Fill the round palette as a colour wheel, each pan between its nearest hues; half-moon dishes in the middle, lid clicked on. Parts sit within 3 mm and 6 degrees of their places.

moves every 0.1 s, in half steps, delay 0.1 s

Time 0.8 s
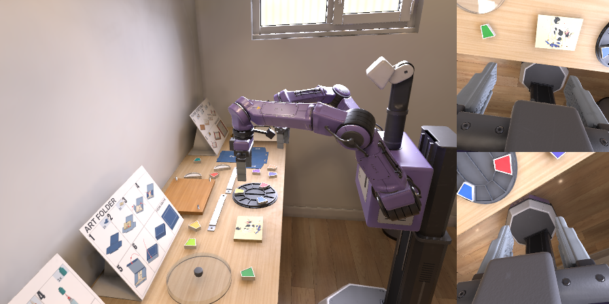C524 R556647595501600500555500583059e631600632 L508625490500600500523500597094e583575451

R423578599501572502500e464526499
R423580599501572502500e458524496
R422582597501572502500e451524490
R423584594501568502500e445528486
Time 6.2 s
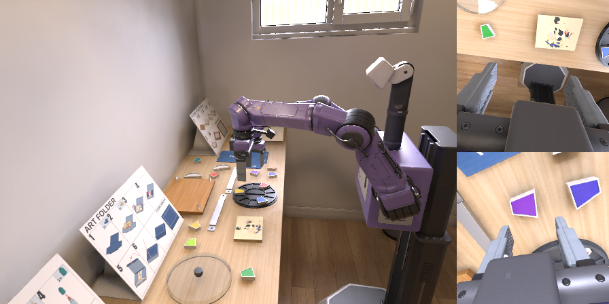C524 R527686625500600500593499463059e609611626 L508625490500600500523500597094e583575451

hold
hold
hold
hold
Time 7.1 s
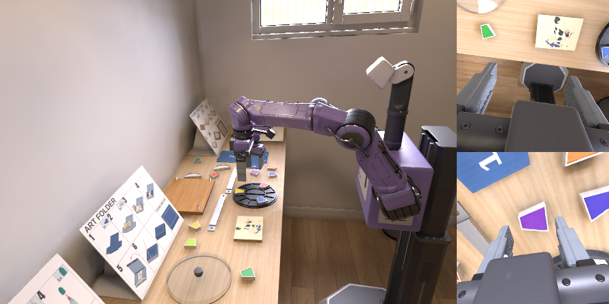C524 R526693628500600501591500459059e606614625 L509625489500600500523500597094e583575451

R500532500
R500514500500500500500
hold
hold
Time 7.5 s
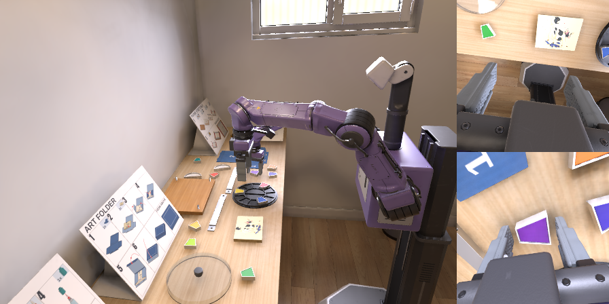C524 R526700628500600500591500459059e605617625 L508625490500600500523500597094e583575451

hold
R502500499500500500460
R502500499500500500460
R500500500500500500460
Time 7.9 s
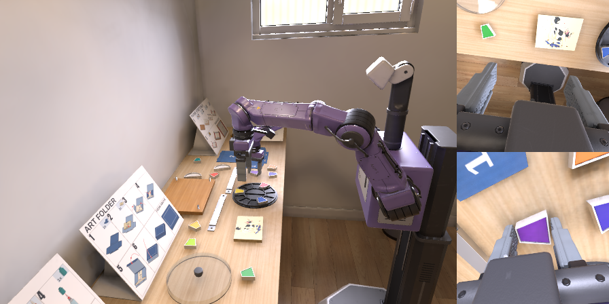C524 R526699628500600500591500459042e605617625 L508625490500600500523500597094e583575451

R500500500500500500490
R500496500500500500490
R500474500500500500490e506494504
R500446496500498500500e510482502
R507414477500496500500e518464500
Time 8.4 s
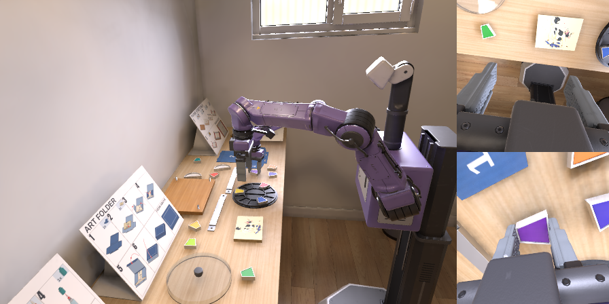C524 R526697628500600500591500459042e606616626 L508625490500600500523500597094e583575451

R512398452500492500500e522450496
R521414414500488500500e523448493
R530444386499486498500e517454490
R535476366499484498500e508462485
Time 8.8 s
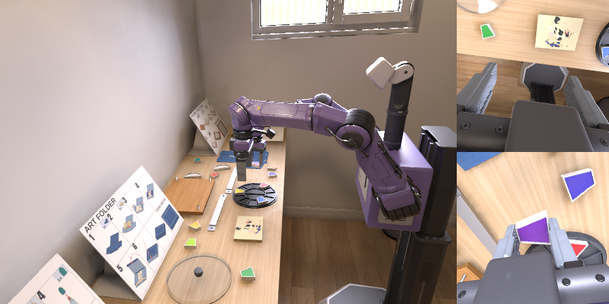C524 R529680615499600500594501465042e611606625 L509625489500600500523500597094e583575451

R537492358499484498500e501466479
R538502358499484498500e492470475
R538508358499484498500e485474469
R537524365498484501500e476474458
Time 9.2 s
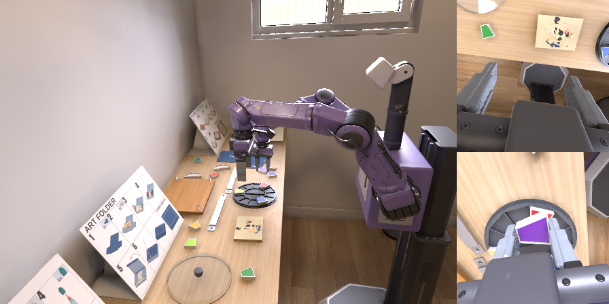C524 R535679592500600500596500473042e610602622 L508625490500600500523500597094e583575451

R533544378497486499500e471468443
R523556414497490499500e469474444
R512554452
R505538482
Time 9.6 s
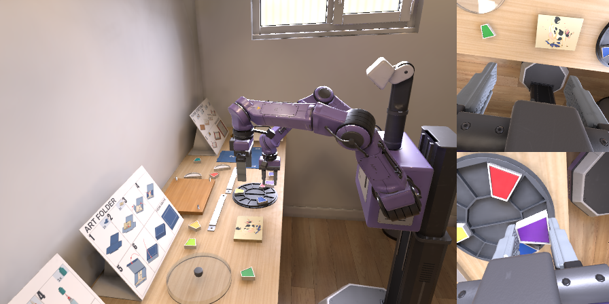C524 R540688572500600500598500481042e604596611 L508625489500600500523500597094e583575451

hold
hold
hold
hold
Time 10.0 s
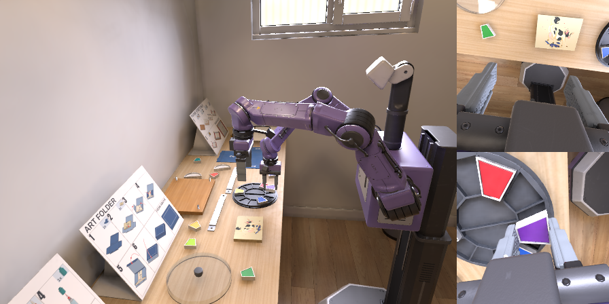C524 R540690571500600499598500481042e604597611 L508625490500600500523500597094e583575451

R500518500503498501500
R499536503
R501542502
R500534500
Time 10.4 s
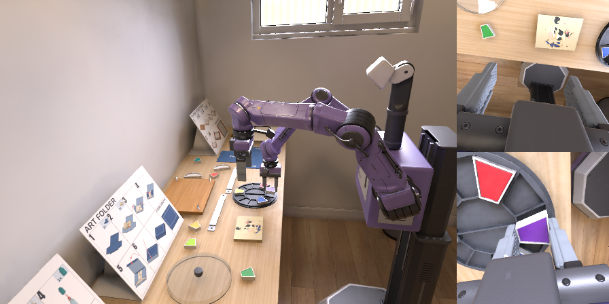C524 R540695572500600500598500482042e602598610 L508625490500600500523500597094e583575451

R500520500
hold
hold
hold
R500500500500500500518
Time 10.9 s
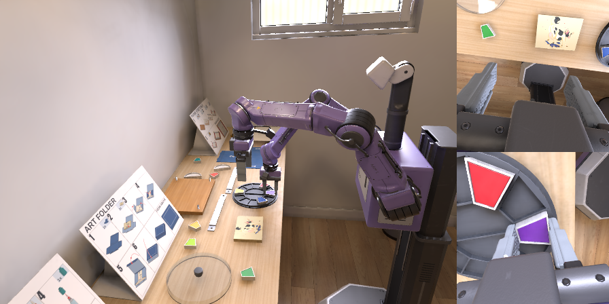C524 R540698572500600500598500482042e601599610 L509625489500600500523500597094e583575451

hold
hold
hold
R501486502e506500508
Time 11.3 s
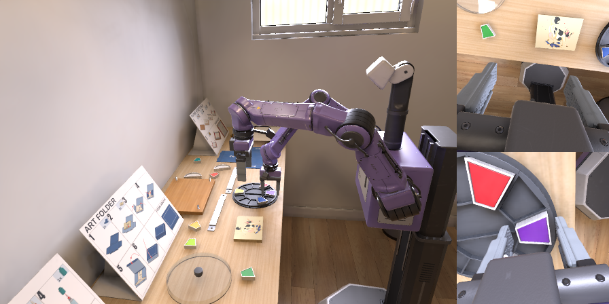C524 R540698572500600500598500482060e601599610 L508625489500600500523500597094e583575451

R502464504
R504438522
R511422550500498500500
R516428583500494500500e564486551
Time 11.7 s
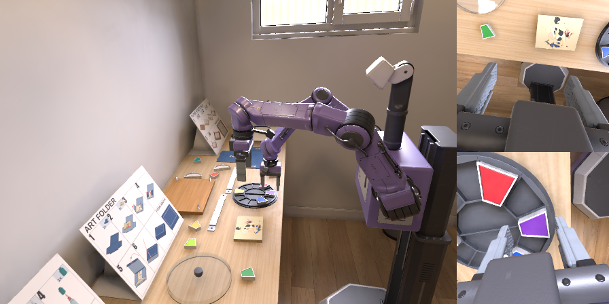C524 R541691574500600500598501482060e604597611 L508625489500600500523500597094e583575451

R522454611500492500500e569504567
R525480630499490498500e568520572
R526496638501490497500e565528566
R526506638502490499500e562534559
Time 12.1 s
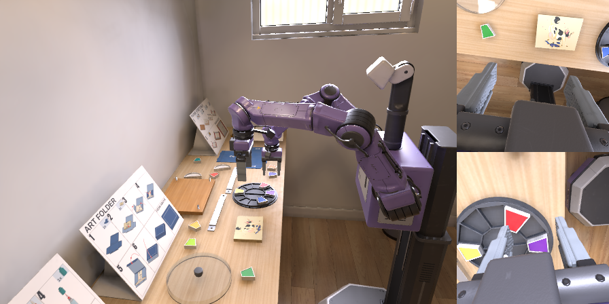C524 R544682594499600499599501487060e616597622 L509625490500600500523500597094e583575451

R527516631502492499500e556538553
R522524611502494499500e542538542
R516534579502496499500e524530526
R508534545e509520514
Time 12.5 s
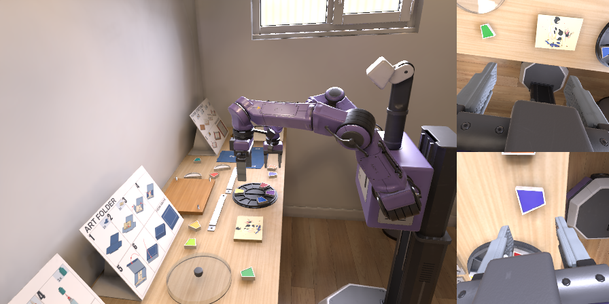C524 R549686618500600500600500493060e627605634 L509625490500600500523500597094e583575451

R502520519502498499500
hold
hold
hold
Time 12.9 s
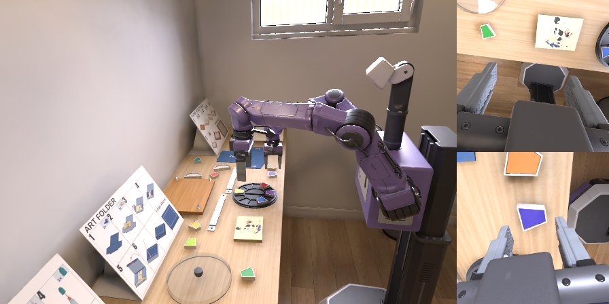C524 R550689620500600500600500493060e627606634 L508625489500600500523500597094e583575451

hold
R500524500
R500548500
R500558500
R500550500
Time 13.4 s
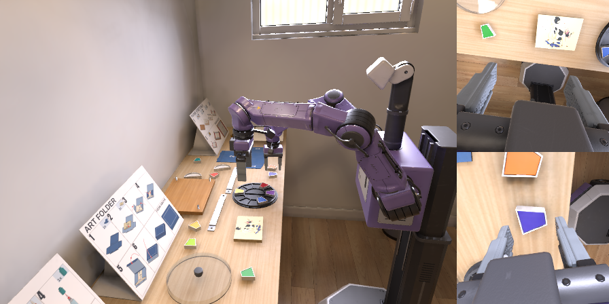C524 R550694620500600500600500493060e625607634 L509625489500600500523500597094e583575451

R500530500
hold
hold
hold
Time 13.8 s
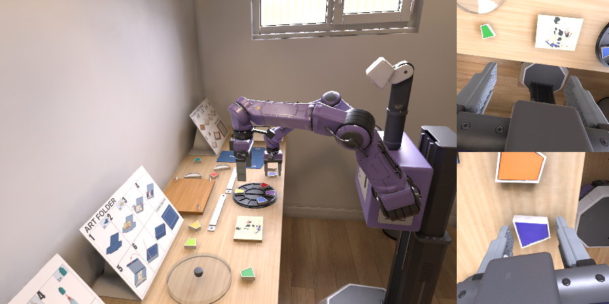C524 R550699620500600500600500493060e624608634 L508625490500600500523500597094e583575451

R500500500501500502460
R500500500500500500460e504506505
R500500500500500500460
R500498500500500500490
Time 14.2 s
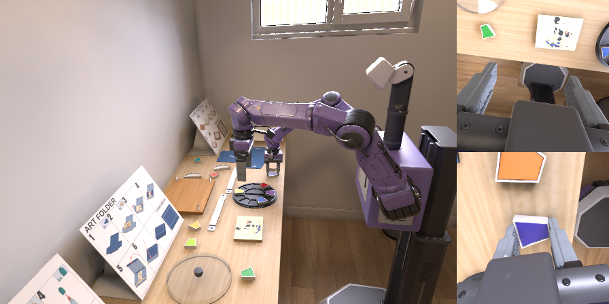C524 R550699620500600501600500493042e624609635 L508625490500600500523500597094e583575451

R500486500500500500490
R502460499500498500490
R498430487500480500500
R493404468500446500500e515478495
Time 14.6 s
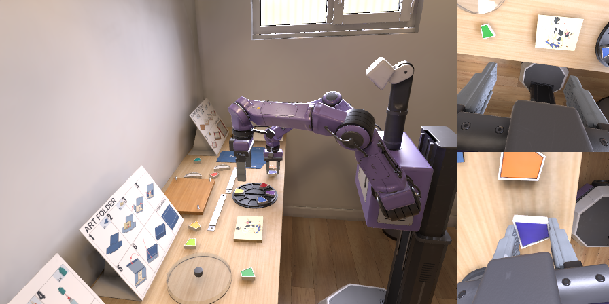C524 R550695620500600501600500495042e625608634 L508625490500600500523500597094e583575451

R487406444500416500500e501484493
R483430424500400500500e483490488
R480462412500394500500e468494484
R479486410500392500500e458502482
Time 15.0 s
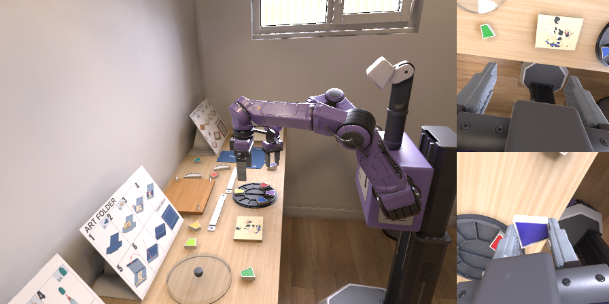C524 R547680609499600501589500545042e626605633 L509625490500600500523500597094e583575451

R480496412500392500500e456508481
R481500414500392500500e453512480
R481500414500392500500e452514479
R481500414500392500500e451514477
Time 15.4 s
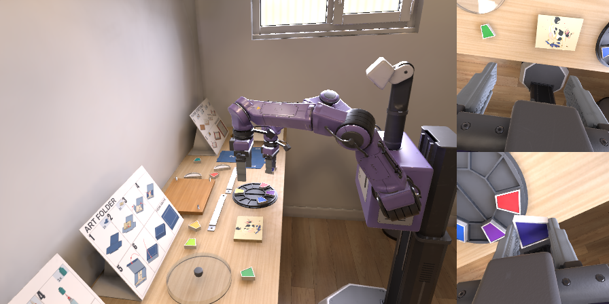C524 R543679593500600500540500592042e618606630 L508625490500600500523500597094e583575451

R480502412498394501500e450518475
R479504410498394501500e448520470
R478516408498394501500e443526465
R477532405501394502500e439534460
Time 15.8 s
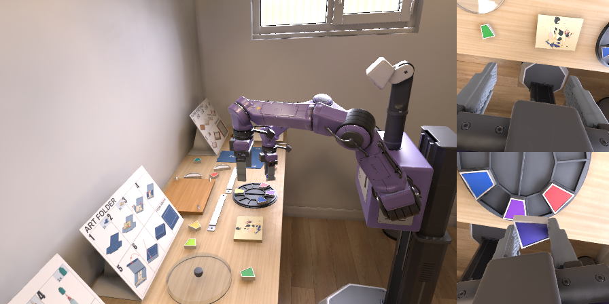C524 R540680577500600500473500596042e609608625 L508625490500600500523500597094e583575451

R481546418501408502500e443540463
R488556443499432503500
R495546471498458501500
R499528489
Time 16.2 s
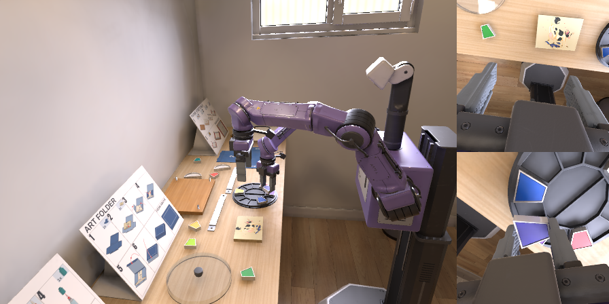C524 R536688563500600500427500569042e599615618 L508625489500600500523500597094e583575451

hold
hold
hold
R498518501
